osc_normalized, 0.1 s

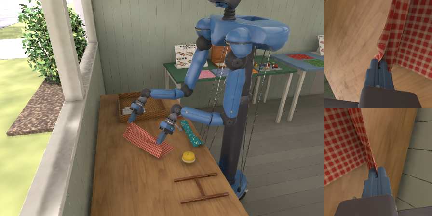R 647 -82 112, 58 33 -74, 65 37 67, 2. L 499 184 100, 58 33 -75, -65 -37 -66, 2. Base. Camera 714 1256 929, -19 -86 -48, -97 22 -2

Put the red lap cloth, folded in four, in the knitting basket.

[-0.031, -0.018, -0.030, 0.000, 0.000, 0.000, 0.92, -0.032, -0.016, -0.027, 0.000, 0.000, 0.000, 0.93, 0.000, 0.000, 0.000]
